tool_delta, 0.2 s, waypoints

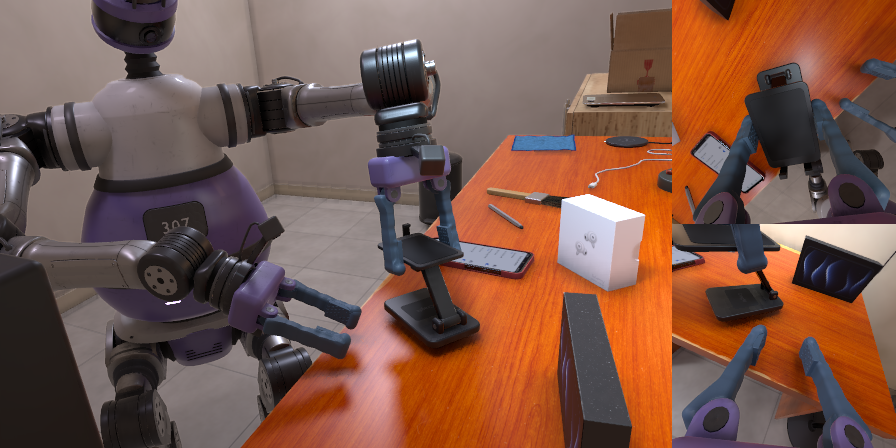R -23 324 507, 90 37 -22, -24 0 -97, 43. L 81 264 562, 9 98 -20, -90 0 -43, 63. Camera 360, -3 36 93, 100 9 0

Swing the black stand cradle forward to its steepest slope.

R500499500500500500500 L501520501493501535492
